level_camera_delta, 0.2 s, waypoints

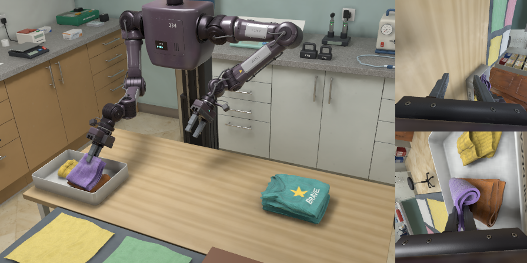R -468 881 1439, -43 71 -55, 43 70 57, 10. L -65 826 1534, -51 67 -54, -46 -75 -48, 50. Base. Camera 985, -2 47 88, 100 5 0

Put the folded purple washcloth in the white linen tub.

R503508505499499500498 L500500500 B500500500
